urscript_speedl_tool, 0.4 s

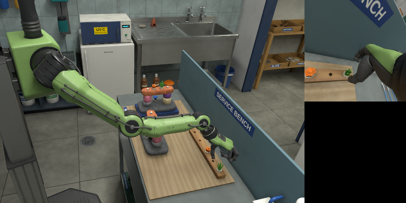R 345 796 800, 9 99 -7, 97 -10 -20, 61, tips 15 9 125, 23 85 125, 6 85 125, -10 40 66. Base. Camera 1767, 2 54 84, 100 -4 0

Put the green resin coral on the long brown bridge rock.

speedl(in_tool([-0.004, 0.005, 0.016, 0.01, 0.00, -0.02]), a=5)
rq_move(95)
set_thumb([0.000, 0.000, 0.000])
set_index([0.000, 0.000, 0.000])
set_middle([0.000, 0.000, 0.000])
set_ring([0.000, 0.000, 0.000])
set_base([0.000, 0.000, 0.000])
